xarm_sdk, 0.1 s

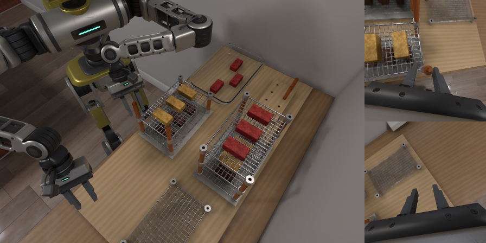R 567 -255 187, 50 -4 -87, -8 -100 0, 36. L 369 7 185, 49 -3 -87, -4 -100 1, 36. Base. Camera 840 -101 828, -44 28 -85, 56 83 -1
right.set_servo_cartesian([566.8, -255.5, 186.5, -179.9, -30.0, -4.4])
right.set_gripper_position(278)
left.set_servo_cartesian([369.2, 7.1, 185.4, 179.6, -29.5, -2.2])
left.set_gripper_position(276)
base.move(0.0, 0.0, 0.0)

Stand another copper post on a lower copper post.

right.set_servo_cartesian([566.5, -255.6, 186.8, -179.9, -30.1, -4.5])
left.set_servo_cartesian([345.6, 9.3, 219.6, 180.1, -29.8, -1.7])
